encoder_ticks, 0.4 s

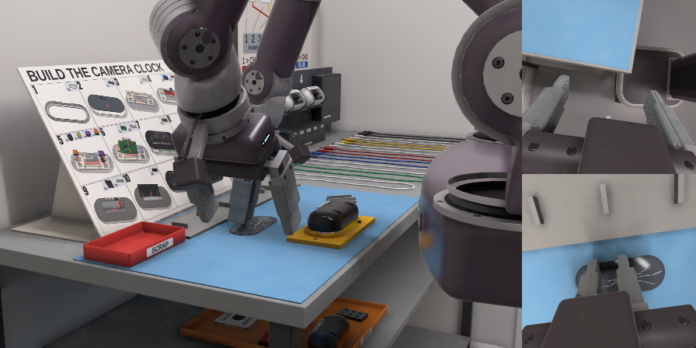R joints 9 32 25 99 5 12 -9, 480 -250 804, 21 -2 -98, -7 -100 0, 22. L joints 0 -8 54 103 46 44 -133, 336 77 900, -5 -50 -87, -99 11 -1, 94. Torso joints 643. Base. Camera 71 734 1089, 35 -92 -20, -93 -35 0
2148,2416,2330,3179,2101,2179,1941,22,2046,1959,2660,3221,2568,2548,530,94,643,0,0,2048

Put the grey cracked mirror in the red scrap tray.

2148,2425,2332,3173,2104,2175,1939,7,2046,1959,2661,3221,2568,2547,529,94,643,0,0,2048
